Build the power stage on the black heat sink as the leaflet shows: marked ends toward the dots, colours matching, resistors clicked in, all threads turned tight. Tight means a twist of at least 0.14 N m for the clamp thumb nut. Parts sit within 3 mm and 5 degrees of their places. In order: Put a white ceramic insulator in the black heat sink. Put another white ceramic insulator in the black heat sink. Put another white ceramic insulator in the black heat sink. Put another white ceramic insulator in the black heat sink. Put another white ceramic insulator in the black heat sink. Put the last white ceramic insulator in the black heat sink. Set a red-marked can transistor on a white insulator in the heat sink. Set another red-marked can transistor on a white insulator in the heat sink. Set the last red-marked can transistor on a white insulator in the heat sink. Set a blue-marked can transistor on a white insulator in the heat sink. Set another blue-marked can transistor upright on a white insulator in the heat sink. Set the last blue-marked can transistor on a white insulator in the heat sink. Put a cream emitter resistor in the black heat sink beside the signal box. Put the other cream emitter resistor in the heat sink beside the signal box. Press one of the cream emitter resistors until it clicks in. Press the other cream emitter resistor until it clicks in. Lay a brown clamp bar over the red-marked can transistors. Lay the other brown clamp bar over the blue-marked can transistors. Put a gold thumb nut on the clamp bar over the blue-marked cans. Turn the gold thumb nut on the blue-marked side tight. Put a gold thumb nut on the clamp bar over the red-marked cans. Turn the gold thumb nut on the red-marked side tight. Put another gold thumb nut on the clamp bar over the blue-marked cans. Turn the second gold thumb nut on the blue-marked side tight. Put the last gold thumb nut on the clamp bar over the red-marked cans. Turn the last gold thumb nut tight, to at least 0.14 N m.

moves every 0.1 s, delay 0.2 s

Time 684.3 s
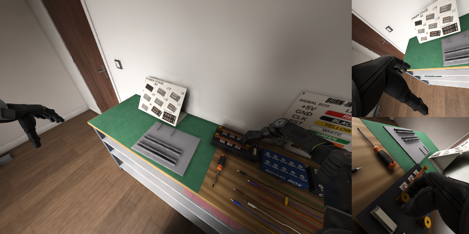C541 R607643355500600501406500535023t513521604i521555604m506557605r492534556l482533550e612574283 L406563310500600500513500401081t513510603i518411604m503410605r489410602l476412586e371544226

hold
R498500499
R498498495
R498498494
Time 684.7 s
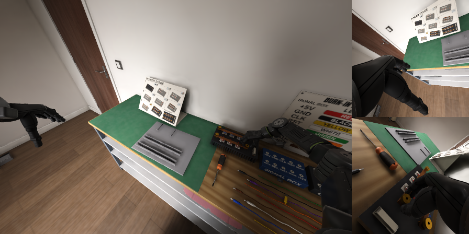C541 R606644356500600500406500534024t513521604i520558605m506557605r492534556l482533550e611575283 L406563311500600499513499401081t513510603i518411604m503410605r489410602l476412586e370543226

hold
hold
hold
Rt500503500i500498500m500497500
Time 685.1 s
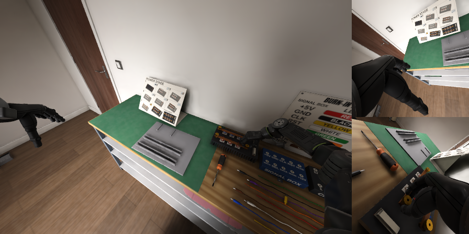C540 R606644355500600500406500534024t513521604i520558605m506557605r492534556l482533550e612574283 L406563311500600500513500401081t513510603i518411604m503410605r489410602l476412586e370543227

Rt500505500i500496500m500496500
Rm500496500
Rt500502500i500496500m500496500
Rt500499500i500496500m500496500
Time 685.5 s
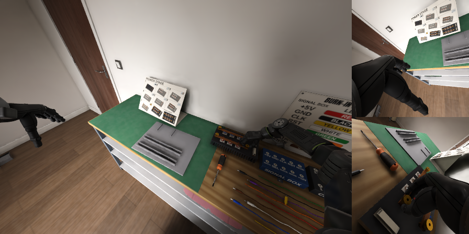C541 R606644355500600500406500534018t512523604i520554605m506554605r492534556l482533550e612574282 L406563311500600500513500401081t513510603i518411604m503410605r489410602l476412586e370543227

R499499499i500496500m500496500
Rt500501500i500501500m499500500
Rt501507498i500499499m499499499r500500499
Rt501512497i499497499m500497498r500500497l500500498
